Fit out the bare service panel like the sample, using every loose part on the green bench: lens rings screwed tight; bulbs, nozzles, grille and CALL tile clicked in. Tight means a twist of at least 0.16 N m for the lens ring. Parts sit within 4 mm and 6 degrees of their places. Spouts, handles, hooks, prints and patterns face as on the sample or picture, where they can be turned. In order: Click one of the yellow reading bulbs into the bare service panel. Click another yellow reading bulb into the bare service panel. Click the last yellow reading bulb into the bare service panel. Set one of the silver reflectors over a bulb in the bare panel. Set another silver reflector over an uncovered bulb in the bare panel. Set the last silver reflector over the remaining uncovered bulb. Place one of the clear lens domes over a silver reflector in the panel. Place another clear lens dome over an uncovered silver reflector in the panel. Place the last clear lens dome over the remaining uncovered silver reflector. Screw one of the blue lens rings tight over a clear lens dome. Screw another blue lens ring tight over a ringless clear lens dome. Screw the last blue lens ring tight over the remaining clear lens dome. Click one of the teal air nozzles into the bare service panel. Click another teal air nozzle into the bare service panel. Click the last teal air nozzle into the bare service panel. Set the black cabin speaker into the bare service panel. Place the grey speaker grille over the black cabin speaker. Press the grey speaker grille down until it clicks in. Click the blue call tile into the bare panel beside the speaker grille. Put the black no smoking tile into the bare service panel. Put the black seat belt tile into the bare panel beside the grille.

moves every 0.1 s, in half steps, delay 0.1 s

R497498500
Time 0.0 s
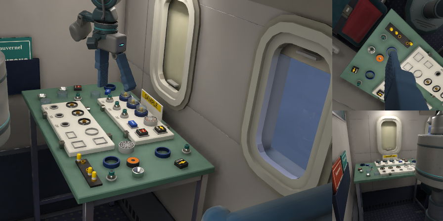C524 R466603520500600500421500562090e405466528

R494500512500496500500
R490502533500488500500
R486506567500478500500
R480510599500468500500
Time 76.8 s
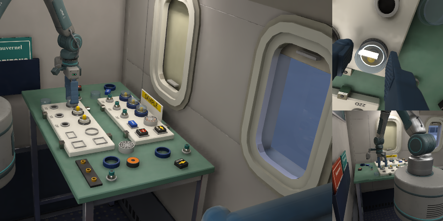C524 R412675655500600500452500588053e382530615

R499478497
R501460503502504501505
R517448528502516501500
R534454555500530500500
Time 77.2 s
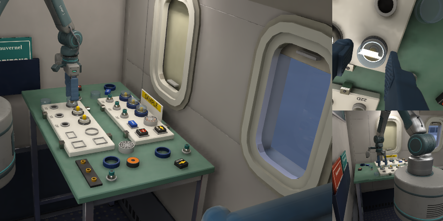C524 R413669657500600500456499590058e380527613

R550476583498542499500
R557500596500548500500
R559520600500552500500
R559524598502552499500
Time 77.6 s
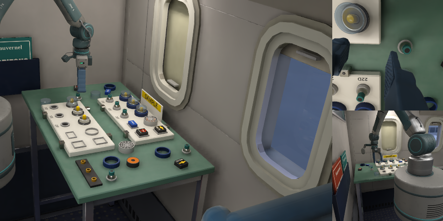C524 R424668675499600499486501599058e385536621

R555526595502550498500
R552526587502546498500
R540526567502534500500
R527522543502522500500
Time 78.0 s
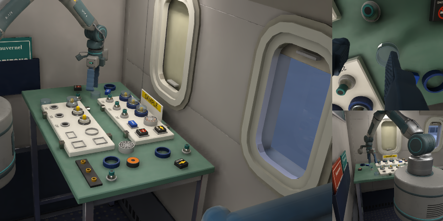C524 R434673693499600499517501599058e391550632

R514512520502510498500
R505504505502504498500
R500498498
hold
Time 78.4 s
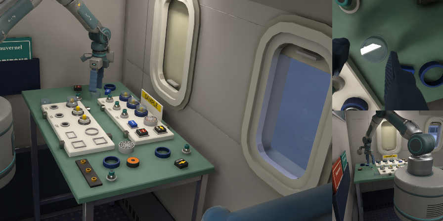C524 R436675696500600500522500598058e392553634

hold
R496504501
R494512501
R494524501
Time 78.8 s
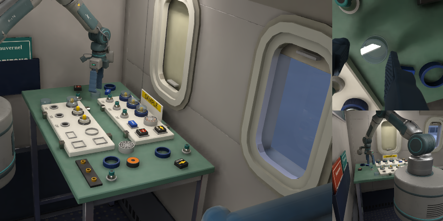C524 R435677696500600500522500598058e392553634

R498528498500500500493
R499526494
R498516492
R498508492
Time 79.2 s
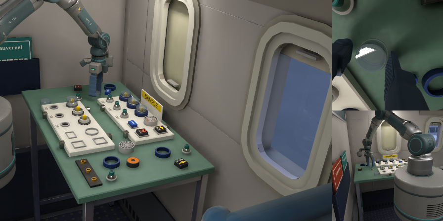C524 R435682695500600500522501598051e393556636

hold
hold
R500496498500500500491
hold
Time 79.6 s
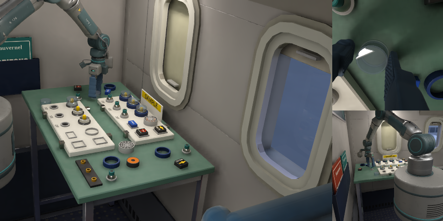C524 R435683695500600500522500598045e394556636

hold
hold
R500478498
R499454494
R497426476502500500500
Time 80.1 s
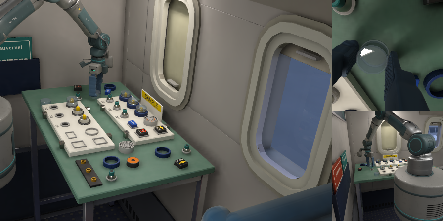C524 R435679695500600500522500598045e393554635

R491416451
R488430417
R484456391
R482478375
